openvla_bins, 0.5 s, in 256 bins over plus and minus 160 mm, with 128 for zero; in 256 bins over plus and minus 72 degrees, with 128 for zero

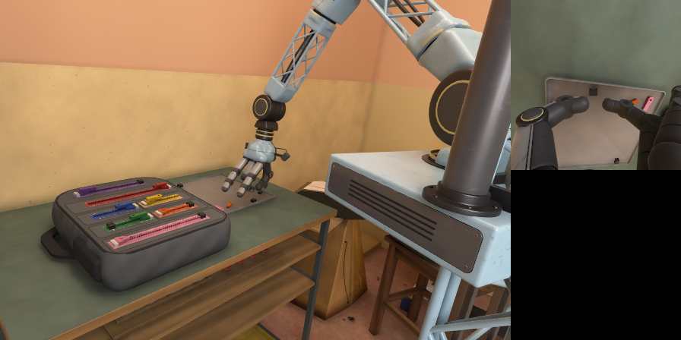R -2 68 1157, -17 97 19, -56 6 -83, 20, tips 0 -23 158, 30 125 157, 0 21 160, -30 124 157. Base. Camera 1184, 9 -95 -30

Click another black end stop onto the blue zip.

128 130 129 128 128 128 34 128 128 128 128 128 128 128 128 128 128 128 128 128 128 128
